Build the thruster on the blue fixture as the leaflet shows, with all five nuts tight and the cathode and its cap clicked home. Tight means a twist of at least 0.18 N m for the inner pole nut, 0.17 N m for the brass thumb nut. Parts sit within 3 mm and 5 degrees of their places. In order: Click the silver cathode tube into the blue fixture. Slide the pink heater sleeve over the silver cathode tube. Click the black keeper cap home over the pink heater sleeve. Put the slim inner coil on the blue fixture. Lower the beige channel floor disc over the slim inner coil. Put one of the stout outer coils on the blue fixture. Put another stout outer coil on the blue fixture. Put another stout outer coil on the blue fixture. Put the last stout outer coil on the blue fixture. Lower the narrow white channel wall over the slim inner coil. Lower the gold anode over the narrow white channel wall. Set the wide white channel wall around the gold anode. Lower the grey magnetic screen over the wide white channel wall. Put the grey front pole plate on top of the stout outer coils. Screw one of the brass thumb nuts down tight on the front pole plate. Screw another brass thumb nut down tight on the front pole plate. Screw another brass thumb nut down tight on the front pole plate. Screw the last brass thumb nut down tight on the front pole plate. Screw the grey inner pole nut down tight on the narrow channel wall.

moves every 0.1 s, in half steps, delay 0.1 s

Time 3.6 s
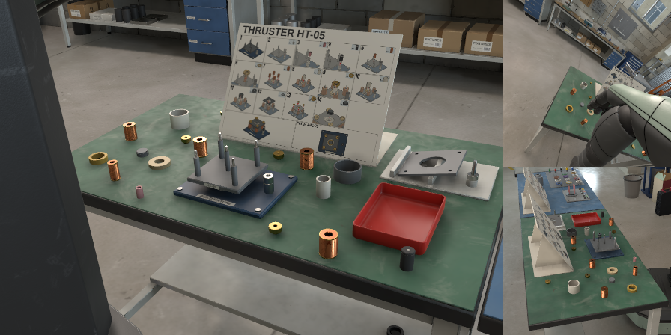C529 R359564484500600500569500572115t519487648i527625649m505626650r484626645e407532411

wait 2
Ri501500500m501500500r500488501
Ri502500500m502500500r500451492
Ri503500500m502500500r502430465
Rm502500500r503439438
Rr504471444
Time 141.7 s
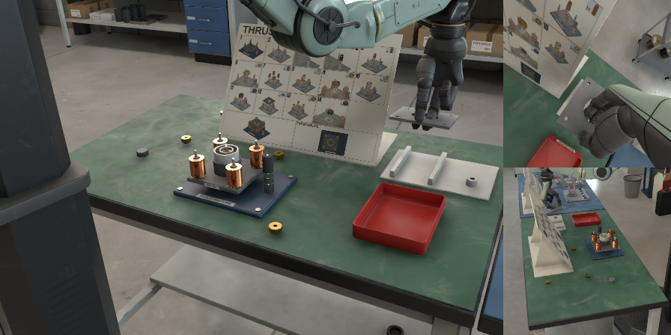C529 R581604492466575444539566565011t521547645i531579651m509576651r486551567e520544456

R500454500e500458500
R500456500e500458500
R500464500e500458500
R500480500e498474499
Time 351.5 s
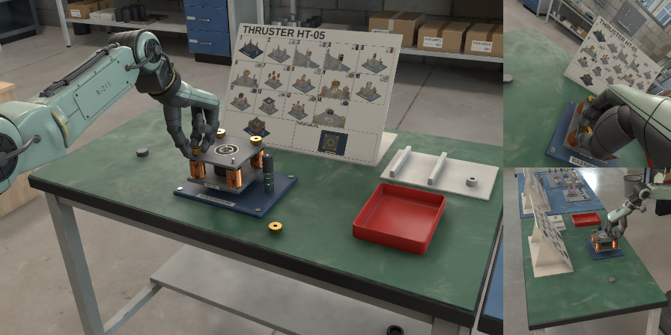C529 R464615488500600500570500571013t521541647i531571649m508576650r486552568e414563384

R499498497498554499500
R500498496498554499500
R500498496498554499500
R500498496497554501500
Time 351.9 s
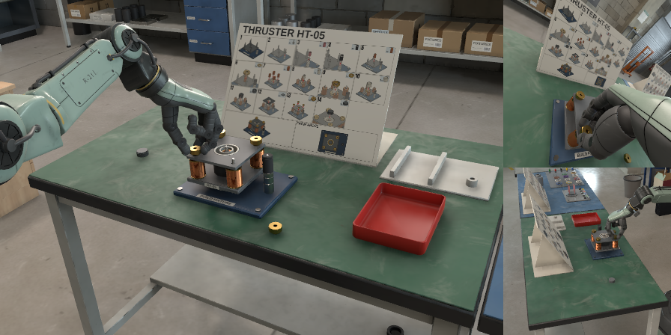C529 R464615488500600501593499537013t520542647i531571649m506576650r486552568e414561391

R501498494497554501500t503528489m501481491
R501498494497554501500
R500498493497556501500
R500498493497556501500
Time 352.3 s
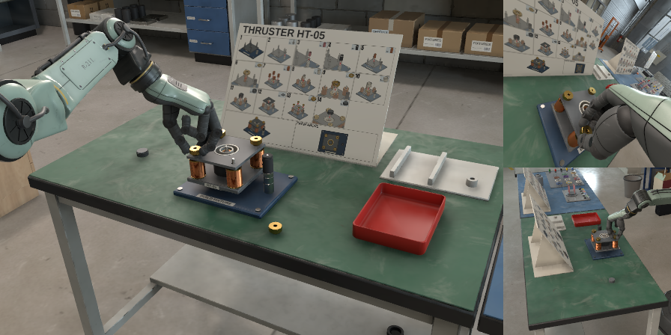C529 R464615489500600501600500498013t518541648i531570649m509577650r486552568e415558402

R500498493497556501500t506527489i497488495
R497500494497556501500
R496500491496556502500t510527490i498490497
R496498491496556502500
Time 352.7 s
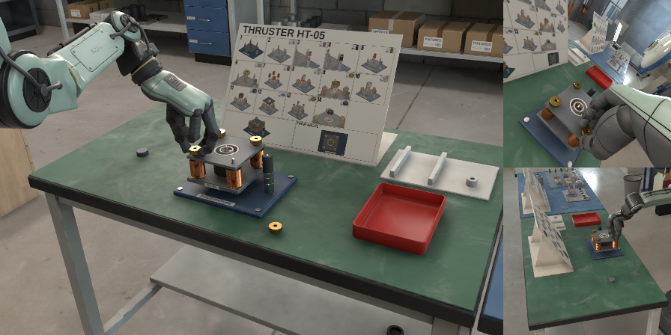C529 R465615489501600502591500458013t514541647i531568648m510578650r486552568e418551415

R494500490496556502500t510530488i498490496m497476489
R494500490498556503500
R493498489498556503500t505526489i498493497
R491500488496556502500t505525490i498496498m498477490
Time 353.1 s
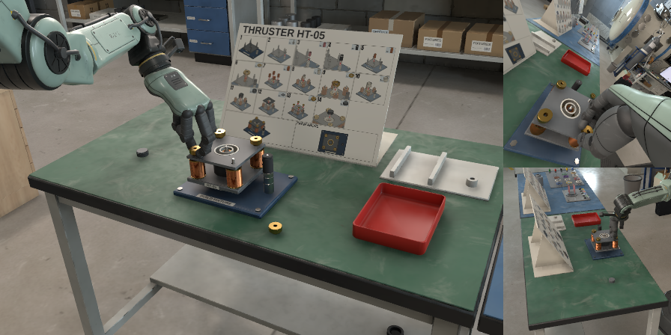C529 R466615490501600502566500425007t523544647i530563647m509578650r486552568e422542428

R488500489498556503500t497521491i498495498m498481493
R486500488498556503500
R483500490497546505500t497519492
R484500491497524505500
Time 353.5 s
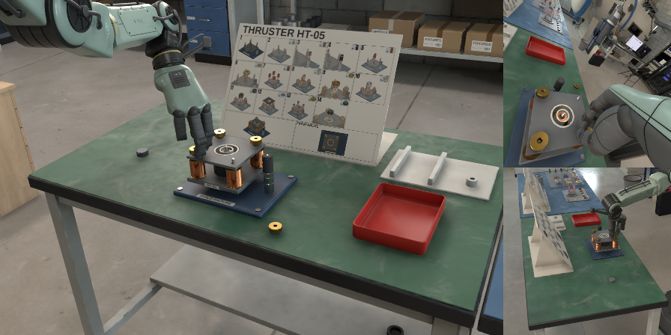C529 R467615489502600501531500405003t526547646i529562647m509578651r486552568e429530439

Rt497518493i500496499m499482493
R482500492t497516494i500497500
Rt497515495i500498500m498483494
Rt498509497i499499499m498490497
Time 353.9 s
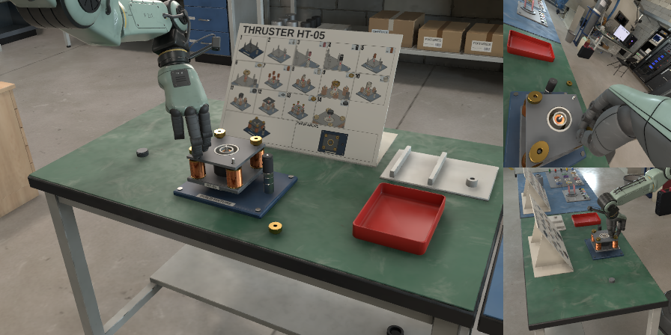C529 R467615489502600501525500403004t526546647i530561647m510578651r486552568e430529440

R481502493498500503500t500502499i500500499m500499499
R481502493498498503500t500500499i500501499m501501499
Ri500501500
R483502493498488503500t499499500i499501500m499500500
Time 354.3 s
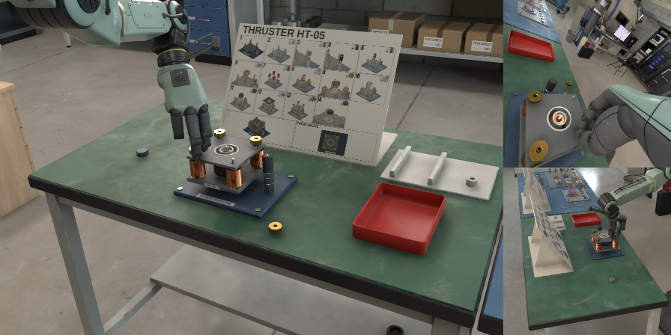C529 R466615489501600501526500404007t527546647i530563647m510580651r486552568e429529440

R484502491498466503500i499501500m499500500
R485502489497450501500t498495500i500505500m500503500
R485502489497440501500t495488501i500513501m500505499r500498505
R485502489497432501500t492486502i501517502m499503499r500497508
